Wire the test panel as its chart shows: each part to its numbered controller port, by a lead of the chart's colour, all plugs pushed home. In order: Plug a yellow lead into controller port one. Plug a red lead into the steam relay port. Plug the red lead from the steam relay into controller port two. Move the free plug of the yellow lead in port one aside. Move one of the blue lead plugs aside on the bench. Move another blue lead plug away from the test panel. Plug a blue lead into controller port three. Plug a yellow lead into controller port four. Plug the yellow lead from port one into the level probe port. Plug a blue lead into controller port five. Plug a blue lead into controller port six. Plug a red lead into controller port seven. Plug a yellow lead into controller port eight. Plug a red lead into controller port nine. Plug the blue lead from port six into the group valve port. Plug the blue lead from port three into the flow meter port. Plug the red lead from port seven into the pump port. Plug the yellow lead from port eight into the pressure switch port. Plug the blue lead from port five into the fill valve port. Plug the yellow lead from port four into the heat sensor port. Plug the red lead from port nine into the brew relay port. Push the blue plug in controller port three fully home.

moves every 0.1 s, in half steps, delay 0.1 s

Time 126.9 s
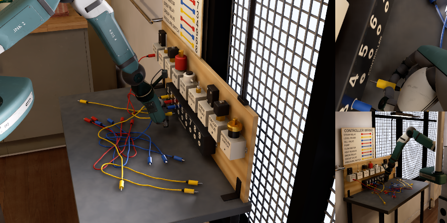C531 R503696570533558574518573434000t519536606i518558607m507545563e436570528

R505498506506508498500
R507500505504508499500
R507500502
R510500502502502499500
R510498502
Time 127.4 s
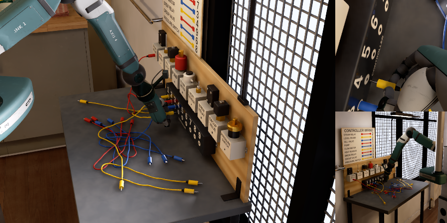C531 R505695571537555574515575436000t519536606i518558607m507545563e437571529

R510498502
R508500501
R507500502
R508500504498500501500
R510498502500502503500
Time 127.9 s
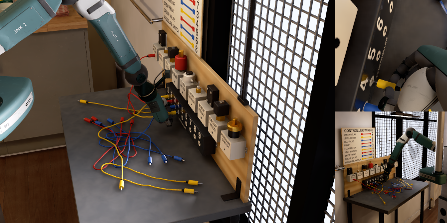C531 R507695572538555574516576436000t519536606i518558607m507545563e437572529

R513498503500504503500
R514498504501504504500
R512498505499504506500
R515498506
R516498507500502503500
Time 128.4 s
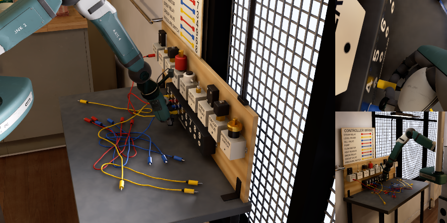C531 R509695572538557573511576436000t517537605i518558607m507545563e438572529

R518498506
R519498508
R520500509
hold
hold
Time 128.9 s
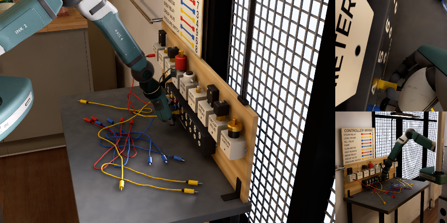C531 R510695572538558573509576435000t516537605i518558607m507545563e438573529

R508498504502498496500
R503500503501494492500
R501500502
hold
hold
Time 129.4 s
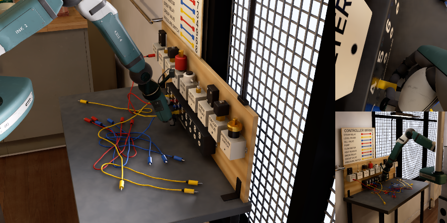C531 R510695572538556574514576436000t517537605i518558607m507545563e438573529

R501500502t503513492i503487492
R498500501t501505498i501495498
Rt500499500i500501500
R497496500t500496501i500503500
R487488487t499495501i499505500
R474478472t500494500i499506500m500499505
R464472452493492495500m500500506
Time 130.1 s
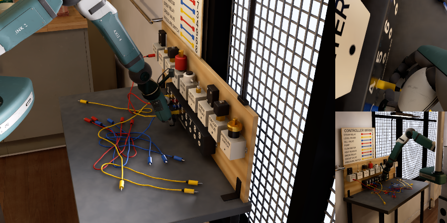C531 R509694571538556574514576436005t517533606i518561608m507545563e437572529

R459474438488478492500t501498500i500502500m499500506
R462488425480464485500m499500505
R466500417475456482500m500499505
R467504413469452481500m500499504
R467506413466450481500m500500502
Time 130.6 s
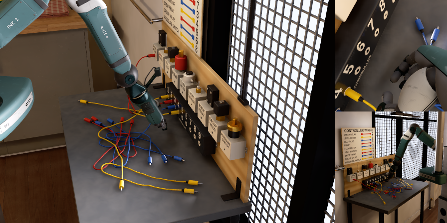C531 R500690555528562574535565432011t517529606i518566608m506544572e434562520

R466506414466450481500m500500501
R467506416465452482500
R467506416463452484500
R467506416462452485500
R464506415460454486500
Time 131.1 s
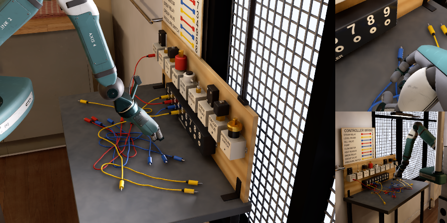C531 R491692533510579560572536441011t517529606i518566608m506544574e434559510

R466506417459454487500
R466508417459454487500
R466508417457456489500
R463508417456456490500
R463508417455456493500
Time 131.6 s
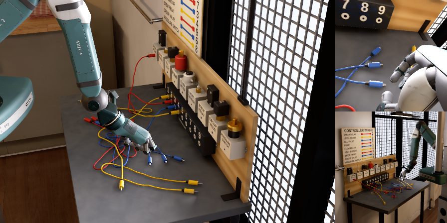C531 R482694511502595530594508467011t517529606i518566608m506544574e433557500

R464510421455460496500
R468512426458462496500
R472518438463468496500
R479526450470476498500
R486536467482486500500
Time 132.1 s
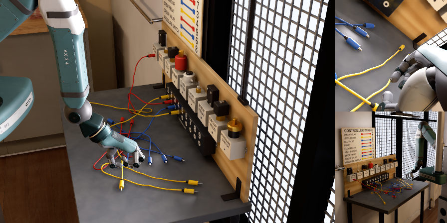C531 R474697491504600494600497500011t517529606i518566608m506544574e435558491

R494540484
R499528496
hold
hold
hold
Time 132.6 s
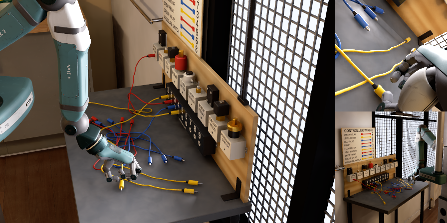C531 R472705486504599486600497507011t517529606i518566608m506544574e440565488

R497512500
R496522501
R497528503
R500524503
R498516501
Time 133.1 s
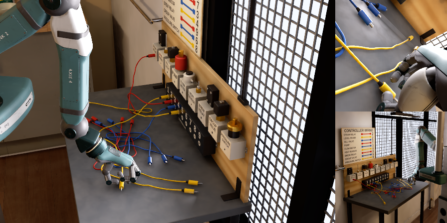C531 R472708487504599486600496507011t517529606i518566608m506544574e443568488

hold
hold
Rt500504500i500495500
Rt501507498i501494498m500500499
Rt501514494i502487494m500500497
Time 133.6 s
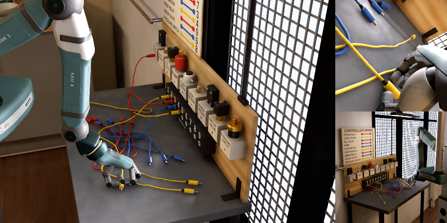C531 R471710487504599486600496507009t517530606i518565607m506544574e444570488

Rt502518491i503484491
Rt501513494i502489494m500500497
Rt501508497i500492497m500500497
R500500500497496500500t501504499i499495499m500500497
R500500500482476497500t501500500i500499500m500500497
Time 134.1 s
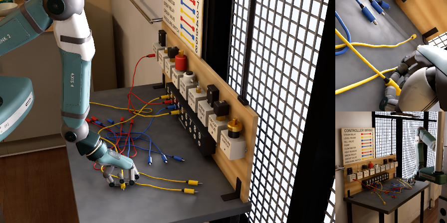C531 R471710487504599486600496507000t517537604i518559606m506544570e444570488

R500498503464454494500t500499500i500500501m500500497
R500500503454446488500t500499500i500501500m500500497
R500500503453448484500t500499500
R498502501455454480500t500501500i500498500m500501500
R498502501459460479500m500500502
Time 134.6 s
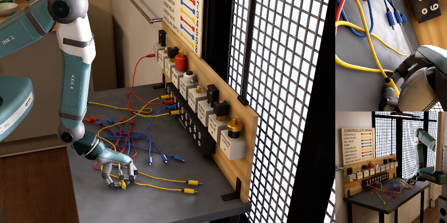C531 R472709486521590463591496541002t518535605i518561607m506544565e447573490

R498502501473476486500
Rt500501501i500499500m500500502
Rt500500501m500500502
Rm500500503
R500504500
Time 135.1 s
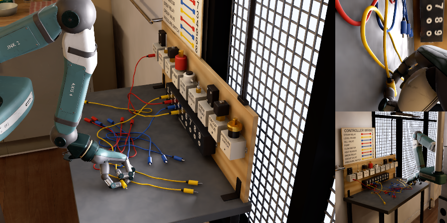C531 R472709486538579451581497558002t518535605i518560607m506544568e450579491

Ri500500501m500500503
hold
Rt501503499i501496499
Rt501510495i502491495m500500499
Rt502516491i503485491m500500497
Rt502518490i503483490
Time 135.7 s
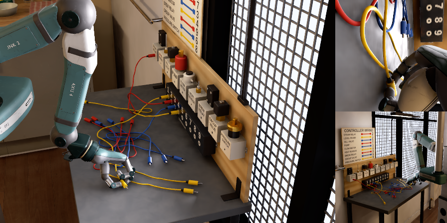C531 R473709486538579451581497558001t518536605i519559607m507544571e450579492

Rm500500497
Rm500500497
Rt503518489i503483489m500500497
Rm500500497
R497502500
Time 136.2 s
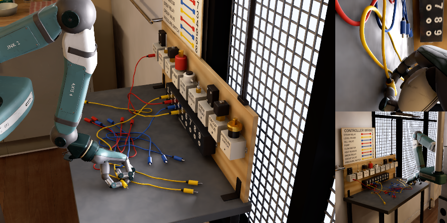C531 R473709486538579451581496558000t517536606i519559607m507544566e450579492

R499498498m500501498
R499490498
R500482500i503484490m500501498
R500476500t501514492i502487493m500501498
R500472500t500509495i501491496m500501498
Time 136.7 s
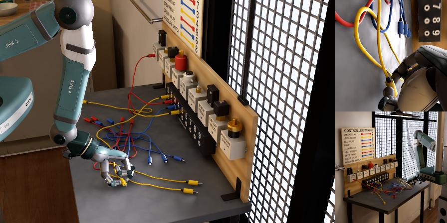C531 R472706486538579452581497558000t519536606i519559607m507545563e449577492

R500474500t500508496i501492496
hold
Rm500499501
hold
hold
